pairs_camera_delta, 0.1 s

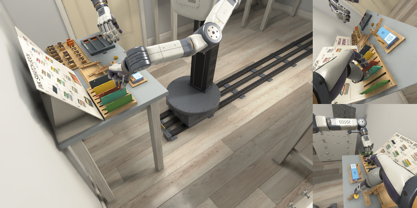R -184 -335 1001, 48 72 51, -3 60 -80, 96, tips 15 -10 124, 21 101 125, 4 102 125, -13 102 122, -28 102 104. L -154 -82 895, -25 73 64, 55 65 -53, 12, tips 15 -33 124, 24 -60 126, 6 -60 125, -10 -40 66, -21 -39 59. Base. Camera 1467, -6 -69 -72

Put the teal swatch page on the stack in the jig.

R: position x=+0 y=+0 z=+0 grip=-17 thumb thumb_x=+0 thumb_y=+12 thumb_z=+1 index index_x=+0 index_y=-5 index_z=+0 middle middle_x=+0 middle_y=-10 middle_z=+0 ring ring_x=+0 ring_y=-10 ring_z=+0 little little_x=+0 little_y=-7 little_z=+3 | L: position x=+1 y=+10 z=+11 thumb thumb_x=+0 thumb_y=+0 thumb_z=+0 index index_x=+0 index_y=+0 index_z=+0 middle middle_x=+0 middle_y=+0 middle_z=+0 ring ring_x=+0 ring_y=+0 ring_z=+0 little little_x=+0 little_y=+0 little_z=-1 | base forward=+0 left=+0 turn_left=+0.0
